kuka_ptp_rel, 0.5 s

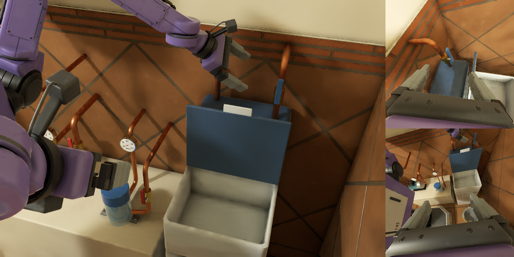R joints 124 46 86 101 125 80 -60, 429 -25 1192, -8 74 -67, 100 7 -5, 94. L joints 164 9 -32 110 98 -3 49, 547 548 1058, 68 40 -62, 13 -89 -43, 94. Torso joints 691. Camera 668 -326 1531, -23 76 -61, 96 29 1

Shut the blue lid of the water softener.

L: PTP_REL {A1 0.09, A2 -0.78, A3 8.60, A4 -0.66, A5 3.49, A6 17.19, A7 -5.90}
